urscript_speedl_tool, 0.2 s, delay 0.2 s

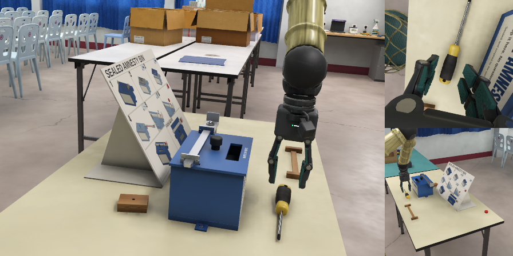R 229 348 807, -1 100 0, -97 0 26, 50. Camera 425, 2 30 95, 100 -7 0

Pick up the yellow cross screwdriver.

speedl(in_tool([-0.004, 0.005, 0.021, 0.00, 0.00, 0.00]), a=5)
rq_move(142)
